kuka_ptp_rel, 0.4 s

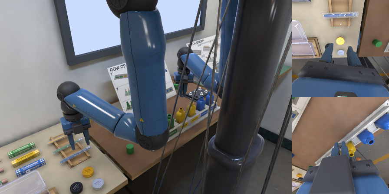R joints 17 -14 120 0 -105 17, 333 -292 141, 1 0 -100, -55 -83 0, 11. L joints 20 -13 120 0 -107 147, 334 308 149, 0 0 -100, -22 -97 0, 45. Torso joints 831. Base. Camera -326 531 710, 66 -57 -49, -66 -75 -2

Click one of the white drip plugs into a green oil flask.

R: PTP_REL {A1 -23.65, A2 -6.62, A3 8.58, A4 -0.16, A5 -1.81, A6 23.62}
R: GRIP(0.1)
L: PTP_REL {A1 -0.07, A2 0.01, A3 0.01, A4 -0.02, A5 -0.01, A6 0.07}
